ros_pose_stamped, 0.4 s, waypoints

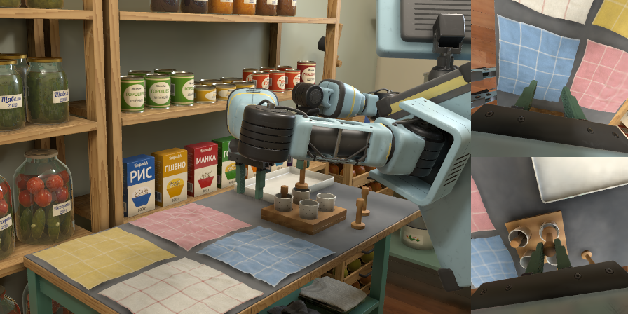R 512 -4 152, 0 1 -100, 2 -100 -1, 21. L 444 323 155, 1 0 -100, 100 1 1, 49. Base. Camera -389 1320 575, 64 -73 -25, -74 -67 3
right_pose: {position: {x: 0.5118, y: -0.0044, z: 0.1517}, orientation: {x: -1.000, y: -0.011, z: 0.001, w: 0.004}}
right_gripper: {position: 0.0210}
left_pose: {position: {x: 0.4435, y: 0.3227, z: 0.1555}, orientation: {x: 0.705, y: 0.709, z: 0.002, w: 0.003}}
left_gripper: {position: 0.0488}
base: {forward: 0.0000, left: 0.0000, turn_left: 0.000}

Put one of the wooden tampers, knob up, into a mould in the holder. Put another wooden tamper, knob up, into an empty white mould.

right_pose: {position: {x: 0.5101, y: -0.0031, z: 0.1415}, orientation: {x: -1.000, y: -0.011, z: 0.000, w: 0.004}}
right_gripper: {position: 0.0188}
left_pose: {position: {x: 0.4430, y: 0.3235, z: 0.1556}, orientation: {x: 0.702, y: 0.712, z: 0.002, w: 0.003}}
base: {forward: 0.0002, left: 0.0000, turn_left: 0.000}
